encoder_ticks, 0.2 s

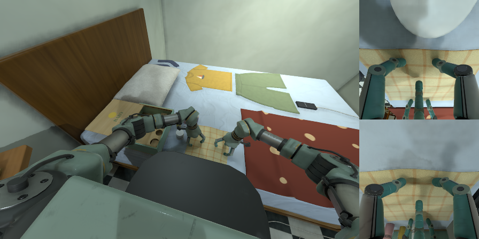R joints 58 33 -85 82 -130 77 59, 506 -149 521, 0 20 -98, -85 51 10, 62, tips 0 -39 146, 34 20 147, -34 20 147. L joints 53 16 -75 75 -144 89 57, 510 28 521, -1 -21 -98, 88 46 -11, 63, tips 0 39 147, 34 -20 147, -34 -20 147. Torso joints 183. Base. Camera 100 20 1214, 62 17 -77, 26 -96 0
2712,2419,1083,2985,575,2928,2722,62,0,-39,146,34,20,147,-34,20,147,2654,2231,1199,2898,412,3058,2691,63,0,39,147,34,-20,147,-34,-20,147,183,0,0,2048

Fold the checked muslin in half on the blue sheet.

2704,2414,1083,2972,575,2918,2717,63,0,-39,146,34,20,147,-34,20,147,2647,2225,1199,2883,411,3047,2687,63,0,39,147,35,-20,147,-34,-20,147,183,0,0,2048
